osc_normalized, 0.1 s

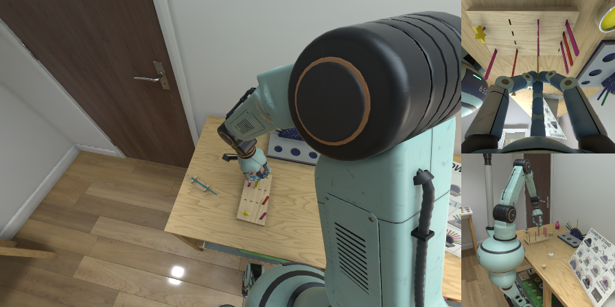R 351 182 149, -1 -39 -92, 85 -50 20, 0, tips 0 -9 146, 7 4 147, -7 3 146. Base. Head 12 57. Camera 37 225 756, 53 11 -84, 21 -98 0

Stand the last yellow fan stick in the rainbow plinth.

[0.014, -0.035, 0.009, 0.014, 0.003, 0.000, 1.00, 0.000, 0.000, 0.000, 0.000, 0.000, 0.000, 0.000, 0.000, 0.000, 0.000, 0.000, 0.000, 0.000, 0.000]
